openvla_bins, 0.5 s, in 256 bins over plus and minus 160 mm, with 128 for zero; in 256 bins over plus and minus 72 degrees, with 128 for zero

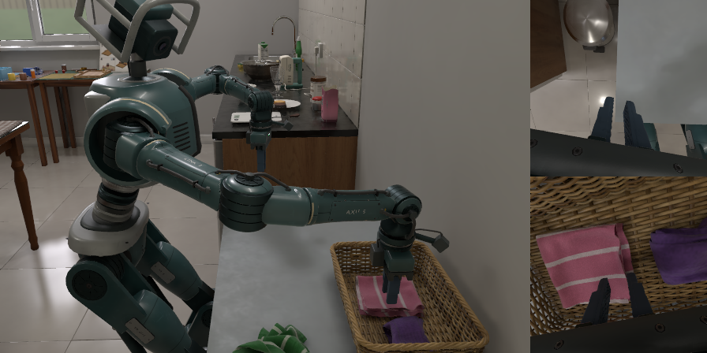R 258 241 979, 2 90 43, 1 43 -90, 24. L -11 -32 1496, 1 93 36, -17 35 -92, 16. Base. Camera 1395, -1 -93 -36

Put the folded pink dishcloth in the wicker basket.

131 151 136 129 128 128 57 128 128 128 128 128 128 36 128 128 128
